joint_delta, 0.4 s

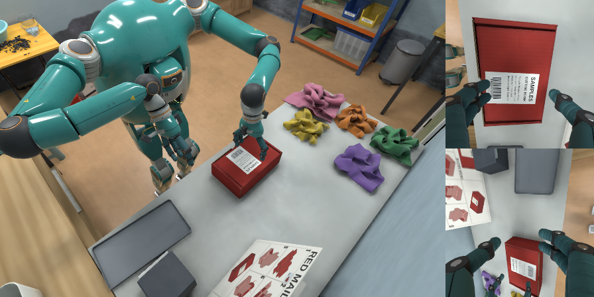R joints 87 72 -64 138 67 -88 -92, 428 -183 991, 47 -2 -88, -88 3 -48, 59, tips 0 -39 146, 12 37 146, -12 38 146. L joints 85 35 -61 87 -107 94 65, 519 45 908, 10 -1 -99, 99 -4 10, 92, tips 0 55 146, 12 -54 146, -12 -54 147. Torso joints 465. Base. Camera 823 -435 1633, -41 45 -79, 72 69 2

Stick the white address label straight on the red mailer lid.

R502501501502501498501501t500500500i500500500m500500500 L472632556601545534465499t500500500i500500501m500500500 T499 B500500500
